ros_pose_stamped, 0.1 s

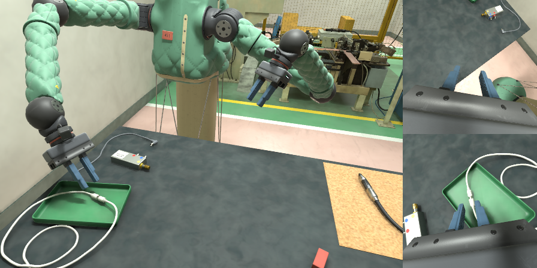R 991 167 53, 12 60 -79, 98 -20 0, 24. L 569 509 189, 45 -38 -81, -65 -76 0, 45. Camera 1392 646 534, -80 -32 -51, -38 92 2
right_pose: {position: {x: 0.9906, y: 0.1669, z: 0.0532}, orientation: {x: -0.731, y: -0.600, z: -0.252, w: 0.207}}
right_gripper: {position: 0.0241}
left_pose: {position: {x: 0.5690, y: 0.5088, z: 0.1893}, orientation: {x: 0.893, y: -0.329, z: 0.289, w: 0.107}}
left_gripper: {position: 0.0452}

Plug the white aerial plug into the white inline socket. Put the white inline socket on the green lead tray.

right_pose: {position: {x: 0.9809, y: 0.1480, z: 0.0864}, orientation: {x: -0.729, y: -0.602, z: -0.251, w: 0.207}}
right_gripper: {position: 0.0361}
left_pose: {position: {x: 0.5684, y: 0.5087, z: 0.1894}, orientation: {x: 0.893, y: -0.329, z: 0.289, w: 0.107}}
